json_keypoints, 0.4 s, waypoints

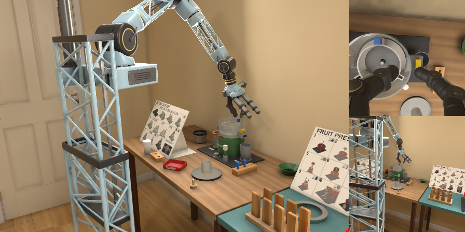R 714 -128 256, 18 -13 -97, -21 -97 9, 26, tips 0 -26 176, 30 125 157, 0 23 178, -30 124 157. Camera -668 -1169 707, 64 73 -25, 74 -67 -5
{"arm": {"points": [691.6, -112.6, 372.6, 718.4, -106.1, 253.6, 708.9, -150.8, 257.8], "thumb": [0.0, -25.8, 176.1], "index": [30.3, 124.8, 156.9], "middle": [0.0, 23.4, 178.2], "ring": [-30.3, 124.3, 157.1]}}

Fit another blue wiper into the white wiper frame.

{"arm": {"points": [653.7, -203.8, 329.6, 644.3, -188.4, 208.7, 635.2, -233.5, 212.5], "thumb": [0.0, -26.0, 176.0], "index": [30.3, 124.9, 157.3], "middle": [0.0, 23.6, 178.1], "ring": [-30.3, 124.1, 157.3]}}
